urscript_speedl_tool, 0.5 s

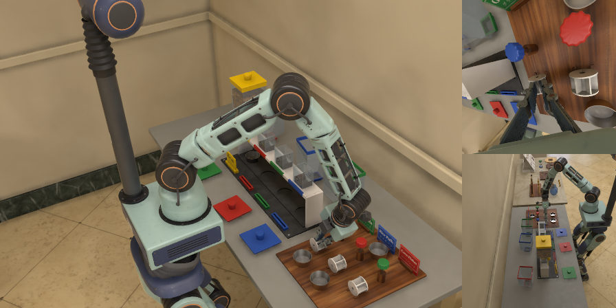R 200 1132 1148, -21 88 43, 38 48 -79, 13. Base. Camera 1945, -4 57 82, 100 8 0

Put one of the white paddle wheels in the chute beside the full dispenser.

speedl(in_tool([-0.001, -0.001, 0.009, 0.00, 0.00, 0.00]), a=5)
rq_move(254)
set_base([0.000, 0.000, 0.000])
